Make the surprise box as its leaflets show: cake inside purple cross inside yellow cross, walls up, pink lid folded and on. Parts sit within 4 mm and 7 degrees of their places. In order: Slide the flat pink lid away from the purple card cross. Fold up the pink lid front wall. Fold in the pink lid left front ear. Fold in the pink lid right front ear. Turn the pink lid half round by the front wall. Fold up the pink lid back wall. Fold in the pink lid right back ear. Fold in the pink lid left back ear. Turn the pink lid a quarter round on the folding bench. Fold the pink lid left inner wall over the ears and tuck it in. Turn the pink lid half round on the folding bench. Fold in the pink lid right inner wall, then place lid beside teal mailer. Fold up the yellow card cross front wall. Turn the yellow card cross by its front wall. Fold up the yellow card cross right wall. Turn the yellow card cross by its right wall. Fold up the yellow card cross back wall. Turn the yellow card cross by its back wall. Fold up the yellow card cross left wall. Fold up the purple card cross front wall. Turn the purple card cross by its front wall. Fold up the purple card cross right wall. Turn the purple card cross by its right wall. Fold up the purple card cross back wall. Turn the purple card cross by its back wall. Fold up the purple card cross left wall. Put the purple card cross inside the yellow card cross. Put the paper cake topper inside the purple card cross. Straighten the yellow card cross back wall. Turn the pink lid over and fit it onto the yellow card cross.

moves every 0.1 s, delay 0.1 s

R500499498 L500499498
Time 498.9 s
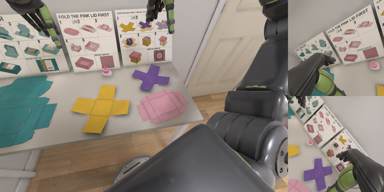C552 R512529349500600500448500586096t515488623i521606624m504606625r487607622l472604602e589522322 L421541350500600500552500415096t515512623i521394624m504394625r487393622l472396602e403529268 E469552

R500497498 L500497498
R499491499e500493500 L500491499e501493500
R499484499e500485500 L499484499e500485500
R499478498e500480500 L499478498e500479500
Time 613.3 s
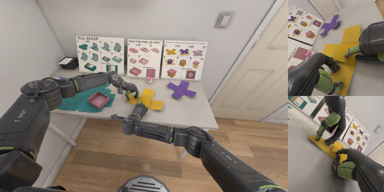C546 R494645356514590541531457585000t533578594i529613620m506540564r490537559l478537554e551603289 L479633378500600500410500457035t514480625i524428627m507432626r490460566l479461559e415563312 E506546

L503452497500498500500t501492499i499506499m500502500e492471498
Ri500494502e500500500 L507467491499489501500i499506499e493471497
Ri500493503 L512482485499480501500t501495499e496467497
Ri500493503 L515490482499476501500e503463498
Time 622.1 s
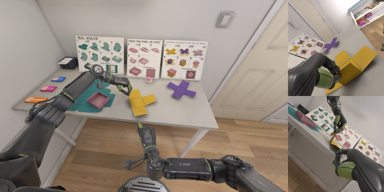C546 R498645319490584554486446583000t533578594i529609622m506540564r490537559l478537554e583615266 L473620374525597498405524482000t516459623i524449625m506450625r490457556l478459551e411582304 E506546

L500499504494499500500
hold
hold
hold
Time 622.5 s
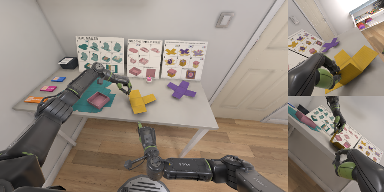C546 R497645319490584554486446583000t533578594i529609622m506540564r490537559l478537554e583615266 L473620376526596489405524479000t516459623i524449625m506450625r490457556l478459551e417580308 E506546

hold
L500500499
hold
L500501498
Lt501469484
L500500499
L500500500500500500500
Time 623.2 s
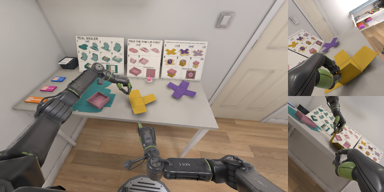C546 R497645320490584554486446583000t533578594i529609622m506540564r490537559l478537554e583615266 L473620376526596489405524479000t516459623i524449625m506450625r490457556l478459551e416581308 E506546

hold
hold
R499500519498496499500
R498500535497493499500e504483521 L501501497502500501500
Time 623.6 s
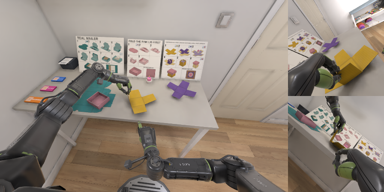C546 R498645320490584554486446583000t533578594i529609622m506540564r490537559l478537554e583615266 L472620376526596489405524479000t516459623i524449625m506450625r490457556l478459551e416580308 E506546

R499499528498495500500 L503505492510500503500
R499497510 L503509486517500504500
R498486504502499501500 L498509485514500499500
R497474510503499501500 L492508492507500493500
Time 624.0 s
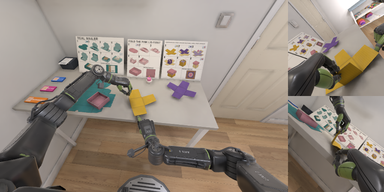C546 R497646330488586550480448583000t533578594i529609622m506540564r490537559l478537554e583610272 L473621374524597502404524483000t516459623i524449625m506450625r490457556l478459551e409584303 E506546

R496471522 L494507497502500493500
R494475529499500499500i500501500e492486523
R493484532497500499500e488485524
R493493533496500499500e487487520
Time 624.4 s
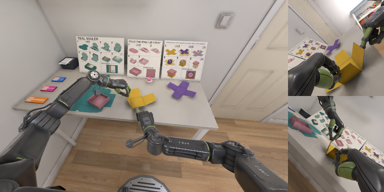C546 R495635338487585552479447582000t533578594i529609622m506540564r490537559l478537554e582606279 L471622373531595509407532484000t516459623i524449625m506450625r490457556l478459551e406587299 E506546

R493503529495500499500e486491515
R494510524494500499500i500501499e486494511
R496513517495500499500e489496507
R498513511496500499500
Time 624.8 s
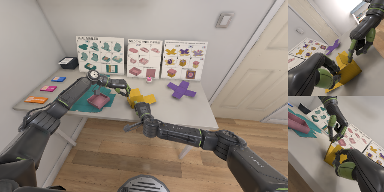C546 R491635351489589545479454586000t533578594i529610621m506540564r490537559l478537554e576602286 L471622373531595509407532484000t516459623i524449625m506450625r490457556l478459551e406587299 E506546

R500513506497500499500
R500512503i500499500
R500512502
R500510502i500498501 L502505499
